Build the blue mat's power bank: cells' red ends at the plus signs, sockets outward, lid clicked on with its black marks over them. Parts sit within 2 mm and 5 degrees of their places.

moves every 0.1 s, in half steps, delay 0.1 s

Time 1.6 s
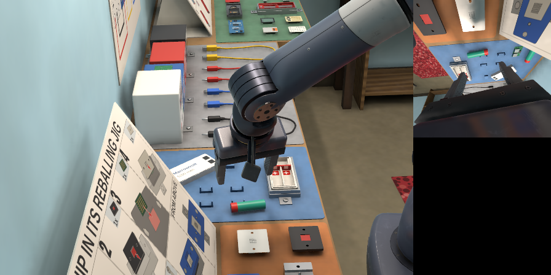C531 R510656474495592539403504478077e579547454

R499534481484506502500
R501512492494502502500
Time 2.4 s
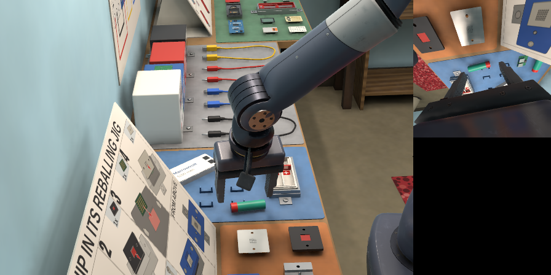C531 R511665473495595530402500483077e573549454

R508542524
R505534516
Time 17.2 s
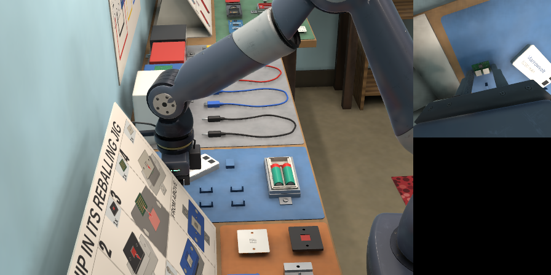C531 R480675480501600500493500600043e543562466

hold
R503498500
R503498500500500503483
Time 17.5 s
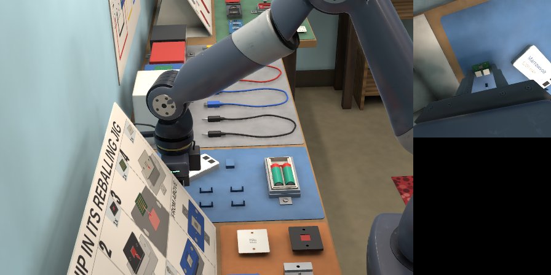C531 R480675480500600500493500600043e542562466

hold
R500500500500500500500
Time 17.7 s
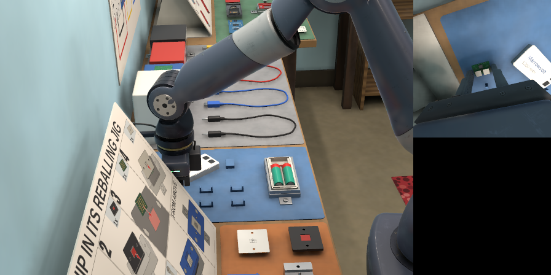C531 R480675480500600500493500600041e543562466

R500500500
R501496502
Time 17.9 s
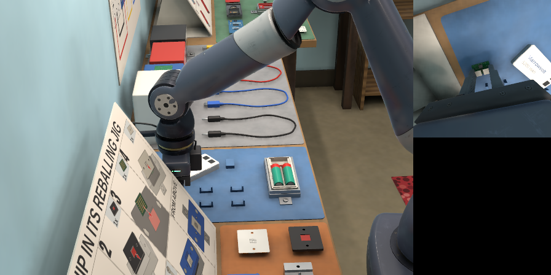C531 R480675480500600500493500600031e543562466

R503474500
R508450504501496502500
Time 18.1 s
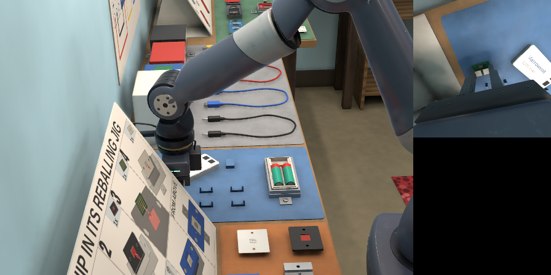C531 R480675480500600500493500600031e543562466

R527436517503478508500
R548436529506458515500
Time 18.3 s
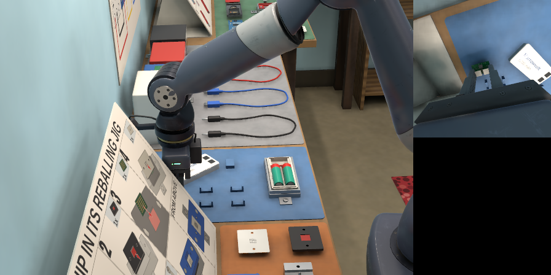C531 R481670481499600500492500600031e546560465

R565456539516446525500
R573482546525438531500
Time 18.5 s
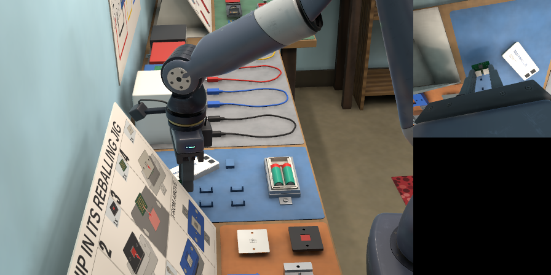C531 R485663484493600501477497597031e555555465

R580496548529434523500
R584498550530430510500
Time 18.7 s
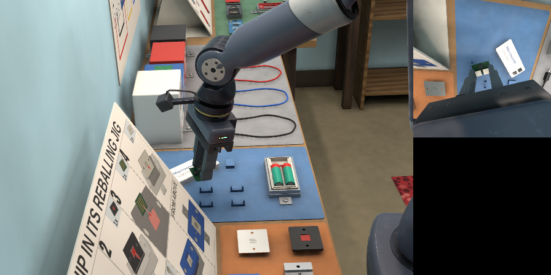C531 R493661488480598507456485589031e567551463

R586500554528428494500
R584500555522428479500
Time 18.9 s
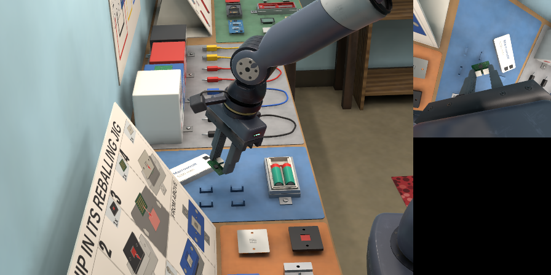C531 R502661494473596511436473572031e576548462

R582502552510430466500
R578502550497434458500
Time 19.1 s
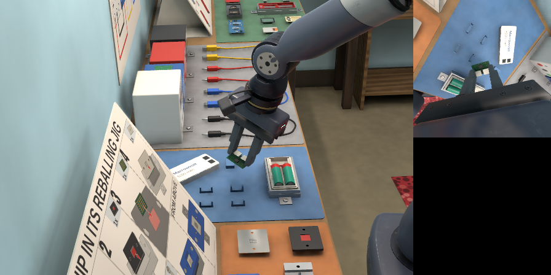C531 R512661500475596512418473550031e580548462

R569508544492440461500
R561518540492446471500
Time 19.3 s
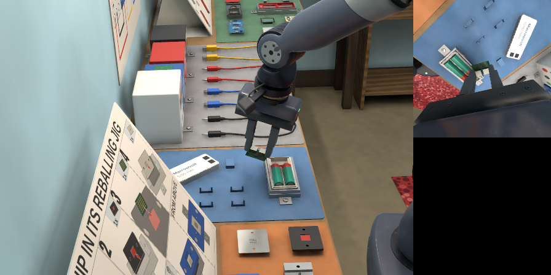C531 R520661505487599507405486527031e579548464

R542530527494462485500
R522536514497480492500
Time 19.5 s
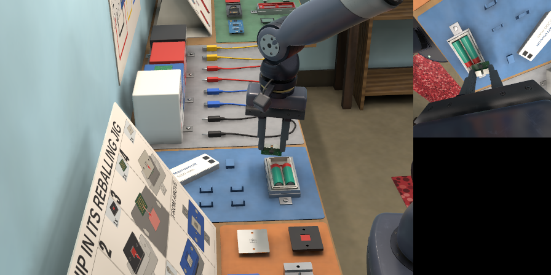C531 R527663509497600502400497507031e577549467

R508522504
R501508502500498500500
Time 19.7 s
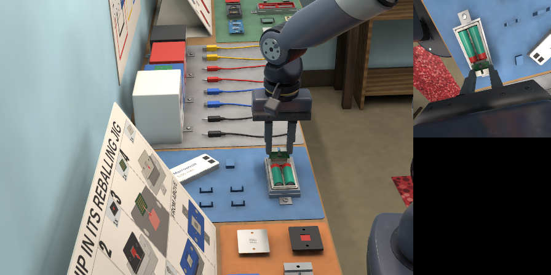C531 R530667511500600500400500499031e575550470

R500500500
hold
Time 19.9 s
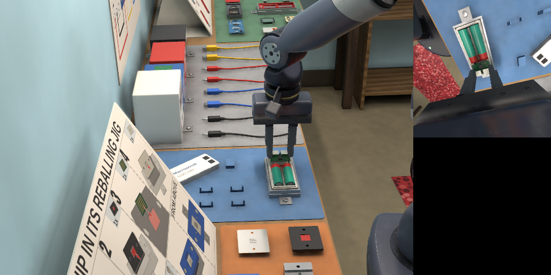C531 R530668511500600500400500498031e574550471

R500500500501500502500
R500502500511500509500
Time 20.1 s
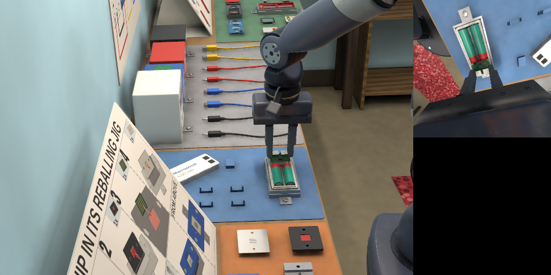C531 R530668511500600500400500498031e574550471

R500504500522500516500
R500504500517500513500
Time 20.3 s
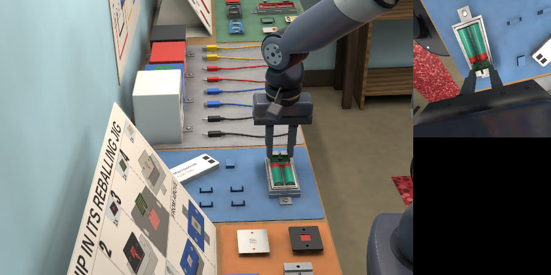C531 R530668511497600503400497498031e575549470

R500504500506500505500
R502504499
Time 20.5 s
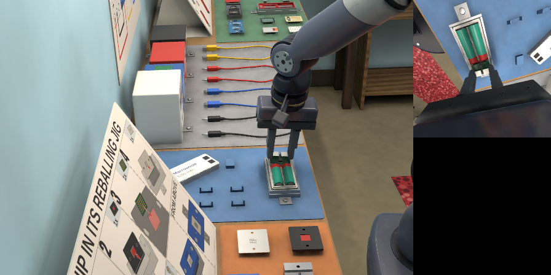C531 R530669511492599510400492497031e578549467

R502502496498500497500
R503504498490500493500
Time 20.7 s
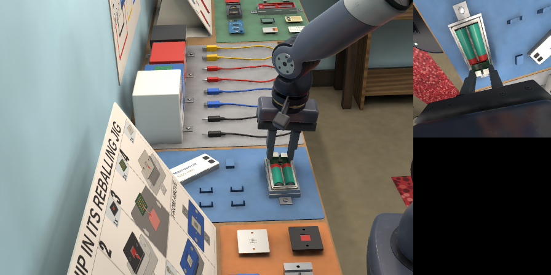C531 R530669511491599511400492497031e578549467

R501506502485500489500
R500508503485500489500
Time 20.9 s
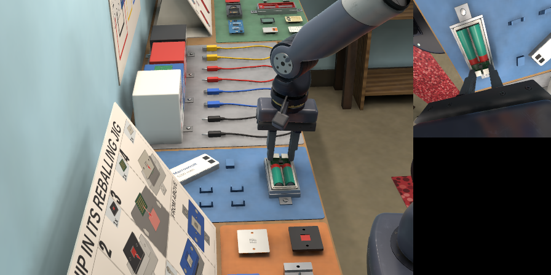C531 R530669510493599509400493497031e576549469

R498508501490500493500
R498504501495500496500
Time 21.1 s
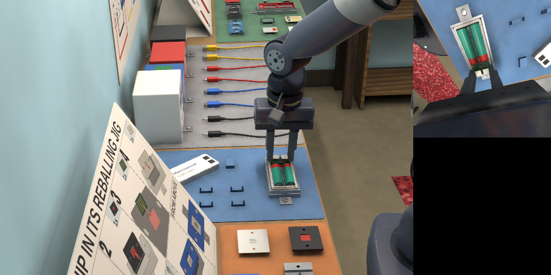C531 R530670511498600502400498498031e574550471

hold
hold
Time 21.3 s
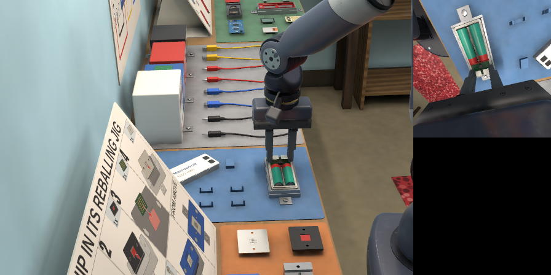C531 R530670511500600499400500498031e572551473

R500500500500500500500
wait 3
R500500500500500500531
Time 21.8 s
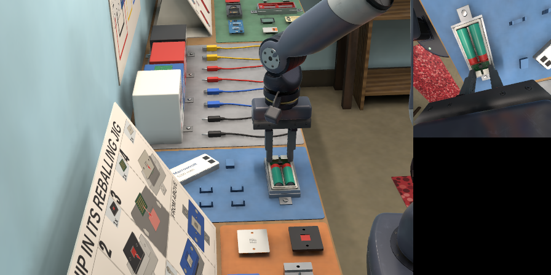C531 R530670511500600499400500498031e572551473

hold
hold
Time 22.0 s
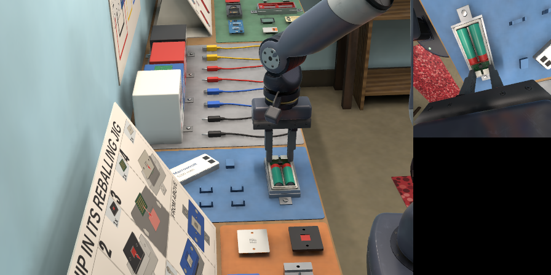C531 R530670511500600499400500498036e572551473

hold
hold
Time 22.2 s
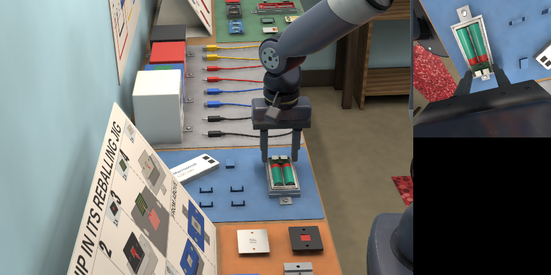C531 R530670511500600499400500498054e572551473

hold
R500498500
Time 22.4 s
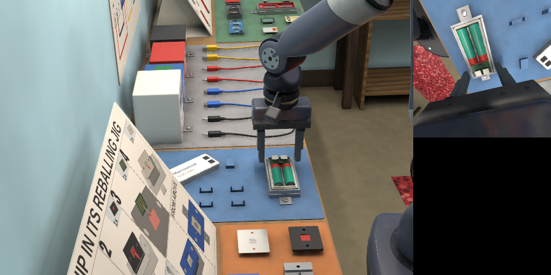C531 R530670511500600499400500498062e572551473

R497480500501502502500
R493458500501506504500
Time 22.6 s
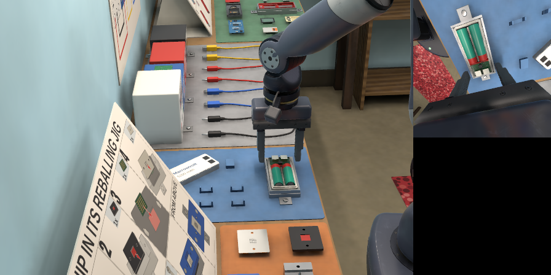C531 R530670511500600499400500498062e572551473

R464452499503522515500
R428460500509542526500
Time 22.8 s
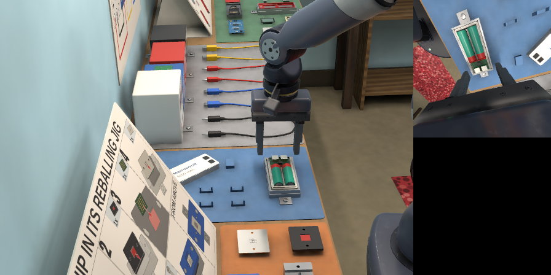C531 R528665511498600500400498502062e575550470

R403476499510558535500
R394492498509562536500
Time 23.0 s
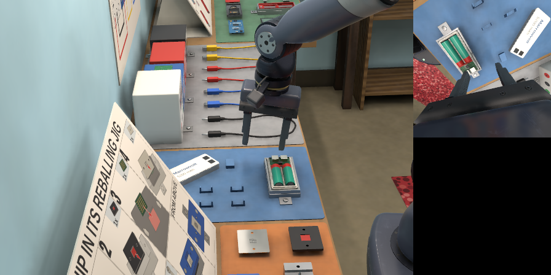C531 R518661511487599505403486520062e576549468

R397500498487560519500
R400502499460556502500
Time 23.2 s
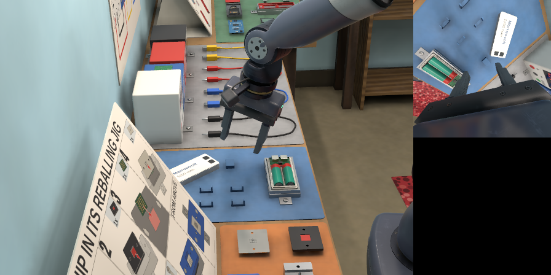C531 R507661510478597511413475542062e575549467

R410512502449550495500
R421524500454542494500
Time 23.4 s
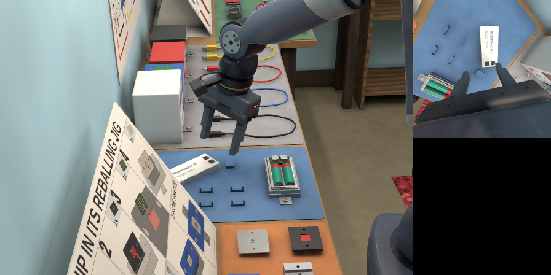C531 R496661510480598498423485562062e567552472

R447534499469528498500
R474540499486514501500
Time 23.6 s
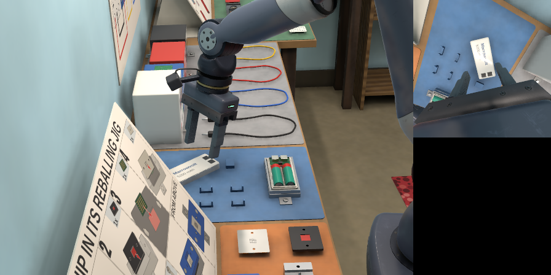C531 R488664511481597486433498574062e558557478

R492528499496506501500
hold
